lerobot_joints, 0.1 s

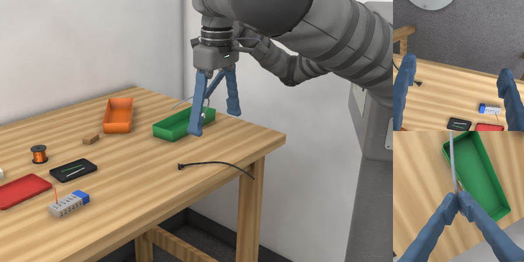R joints 42 43 -26 124 161 160 -74, 510 -291 147, 36 -5 -93, 68 -67 30, 2. L joints 126 39 -110 121 -93 95 -161, 405 135 239, 0 0 -100, 46 89 0, 124. Camera 270 1010 601, 18 -90 -40, -98 -20 0
{"right_j1.pos": 42.0, "right_j2.pos": 43.2, "right_j3.pos": -25.7, "right_j4.pos": 124.5, "right_j5.pos": 160.9, "right_j6.pos": 159.6, "right_j7.pos": -73.8, "right_grip.pos": 2, "left_j1.pos": 125.7, "left_j2.pos": 38.7, "left_j3.pos": -109.9, "left_j4.pos": 121.1, "left_j5.pos": -93.2, "left_j6.pos": 95.4, "left_j7.pos": -160.7, "left_grip.pos": 100}

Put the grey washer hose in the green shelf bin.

{"right_j1.pos": 45.0, "right_j2.pos": 45.4, "right_j3.pos": -25.0, "right_j4.pos": 121.4, "right_j5.pos": 165.3, "right_j6.pos": 155.8, "right_j7.pos": -83.1, "right_grip.pos": 2, "left_j1.pos": 125.7, "left_j2.pos": 38.6, "left_j3.pos": -109.9, "left_j4.pos": 121.1, "left_j5.pos": -93.2, "left_j6.pos": 95.4, "left_j7.pos": -160.6, "left_grip.pos": 100}
